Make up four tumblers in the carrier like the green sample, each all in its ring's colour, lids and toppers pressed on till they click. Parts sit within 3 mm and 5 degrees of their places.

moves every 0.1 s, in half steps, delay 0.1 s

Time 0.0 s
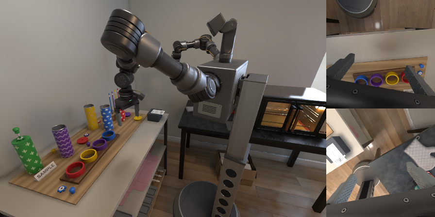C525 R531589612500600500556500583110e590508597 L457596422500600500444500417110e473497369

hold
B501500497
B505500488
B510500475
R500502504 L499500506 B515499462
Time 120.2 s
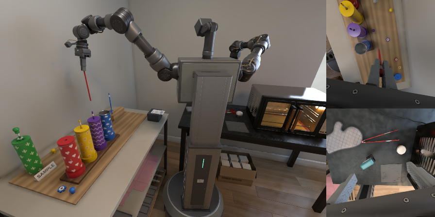C525 R670589624500600500600500497110e690508566 L376545488490599489424500564007e446478484

L495498385498482501500
L498498382498480501500
L502500385500480500500
L505500385500482500500
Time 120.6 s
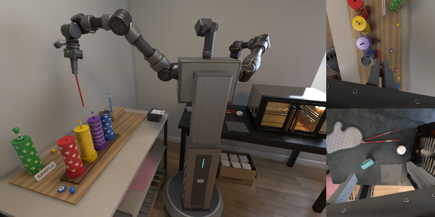C525 R670589624500600500600500497110e690508566 L375545464491599487416499554007e446481477

L509500388498482501500
L513500387497482499500
L516500388497482499500
L517500387500482500500
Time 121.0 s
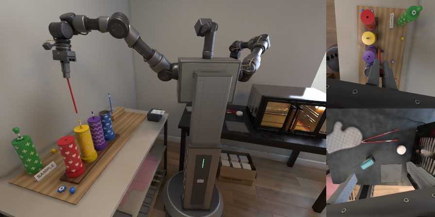C525 R670589624500600500600500497110e690508566 L377545441493599486409500542007e444484472

L519504388500482500500
L519514388498482501500
L517530394498482501500
L518544405500484500500
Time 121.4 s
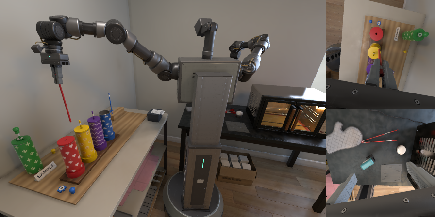C525 R670589624500600500600500497110e690508566 L381547418495599485405499530007e440492467

L513544428499488498500
L506536453497492499500
L501520480
hold
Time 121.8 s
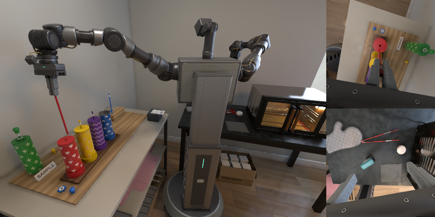C525 R670589623500600500600500497110e690508566 L384556404496599485403500523007e438500459

L503500501
hold
hold
L493506485
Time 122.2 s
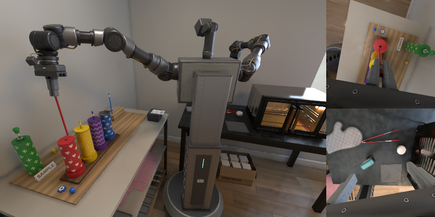C525 R670589624500600500600500497110e690508566 L384556404496599484403500523007e438501458

L488512477
L490518480
L495516492
L499514498
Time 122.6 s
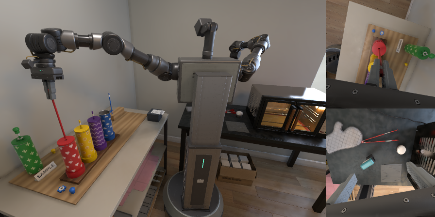C525 R670589624500600500600500497110e690508566 L382558401496599485403500523007e436505458

L503512501
L503512501
L500510500
L499508498
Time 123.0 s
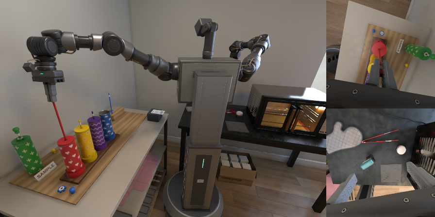C525 R670589624500600500600500497110e690508566 L382561401496599484403500523007e436505457

hold
hold
hold
L501522502
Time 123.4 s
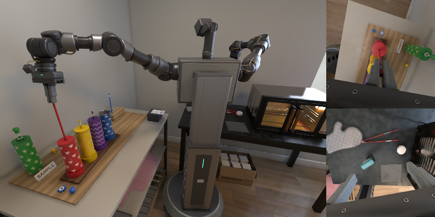C525 R670589624500600500600500497110e690508566 L382562401496599485403500523007e436506456

L500552500
L500584500
L499604498
L499614498
